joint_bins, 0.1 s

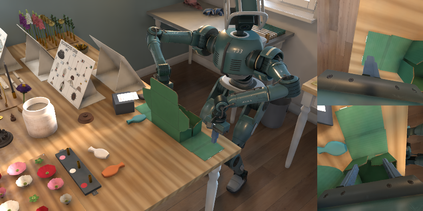R joints 103 35 -110 98 -82 76 -25, 474 -148 90, 2 1 -100, -100 10 -2, 71. L joints 106 44 -118 95 98 -69 43, 504 233 78, 7 -2 -100, -8 -100 1, 0. Torso joints 298. Base. Camera 1521 892 1109, -57 -59 -57, -72 70 0

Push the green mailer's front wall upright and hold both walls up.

128 128 128 128 128 128 128 167 126 127 128 123 131 125 124 0 128 128 128 128
